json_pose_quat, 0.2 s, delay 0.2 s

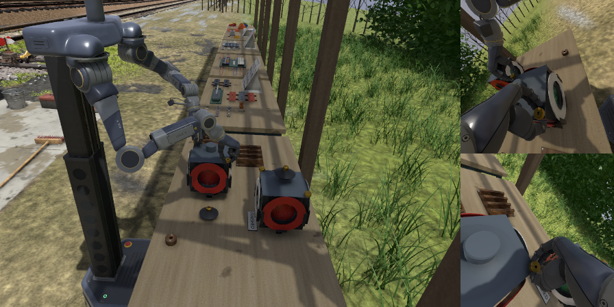R 538 -75 212, 0 1 -100, 86 51 1, 17, tips 13 31 124, 24 63 125, 6 62 125, -10 43 56, -22 42 51. L 379 83 212, -1 0 -100, -47 88 0, 31, tips 15 -24 124, 24 -70 125, 6 -70 125, -10 -40 66, -22 -39 59. Base. Camera 553 -1158 841, 0 87 -48, 100 3 5
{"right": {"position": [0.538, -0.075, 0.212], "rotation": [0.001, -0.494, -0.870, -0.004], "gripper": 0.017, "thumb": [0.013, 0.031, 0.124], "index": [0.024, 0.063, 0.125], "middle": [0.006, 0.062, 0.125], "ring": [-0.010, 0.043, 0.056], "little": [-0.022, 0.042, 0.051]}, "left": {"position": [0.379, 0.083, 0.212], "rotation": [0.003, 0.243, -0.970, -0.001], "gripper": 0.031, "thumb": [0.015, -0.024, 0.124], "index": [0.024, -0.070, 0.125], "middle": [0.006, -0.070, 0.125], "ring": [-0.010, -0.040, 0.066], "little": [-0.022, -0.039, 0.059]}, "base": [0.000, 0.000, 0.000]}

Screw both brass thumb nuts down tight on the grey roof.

{"right": {"position": [0.537, -0.072, 0.211], "rotation": [0.001, -0.775, -0.632, 0.001], "gripper": 0.002, "thumb": [0.019, 0.052, 0.117], "index": [0.022, 0.052, 0.121], "middle": [0.006, 0.052, 0.121], "ring": [-0.010, 0.044, 0.056], "little": [-0.021, 0.041, 0.051]}, "left": {"position": [0.379, 0.083, 0.213], "rotation": [0.000, 0.598, -0.801, 0.000], "thumb": [0.015, -0.025, 0.124], "index": [0.024, -0.069, 0.125], "middle": [0.006, -0.069, 0.125], "little": [-0.021, -0.039, 0.059]}}
